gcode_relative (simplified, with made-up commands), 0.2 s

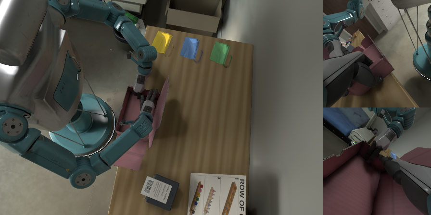R 469 -18 840, 1 6 -100, 16 99 6, 36, tips 55 104 74, 27 150 88, 5 160 94. L 410 87 826, 0 0 -100, 6 100 0, 6, tips 15 -38 123, 18 -59 125, 3 -59 124. Base. Camera 501 -336 1919, 3 31 -95, 99 15 8

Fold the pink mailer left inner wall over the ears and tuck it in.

T1 G91 G1 X-0.3 Y-0.2 Z-0.4 A0.0 B0.0 C0.0 S20.1
T1 M100 (index) -0.1 -1.4 1.0
T1 M100 (middle) -0.1 -1.0 1.8
T2 G91 G1 X0.0 Y0.0 Z0.0 A0.0 B0.0 C0.0 S0.0
T2 M100 (thumb) 0.5 2.2 0.8
T2 M100 (index) 1.2 -0.3 -0.3
T2 M100 (middle) 0.5 -1.9 0.6
